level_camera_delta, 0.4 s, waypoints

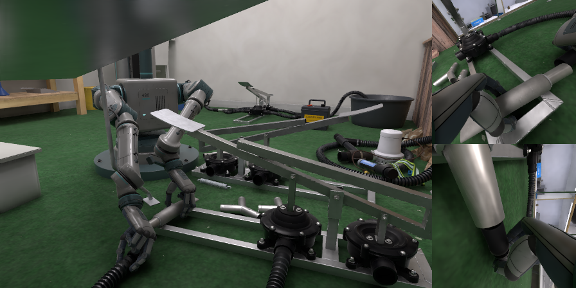R -216 474 622, -34 75 -57, 91 9 -41, 32, tips 13 19 122, 17 66 123, 3 67 124, -8 29 64, -17 31 57. L -130 459 867, -23 95 -19, -86 -11 49, 46, tips 15 -17 122, 24 -78 123, 6 -78 123, -8 -30 74, -18 -31 66. Camera 495, 0 26 97, 100 0 0

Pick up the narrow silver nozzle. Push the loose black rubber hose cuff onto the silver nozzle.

R492492503502500505485t507545481i503473492m502474487r500500499l500500501 L513495521497505496514t500507500i500493500m500493500r499499503l500499503
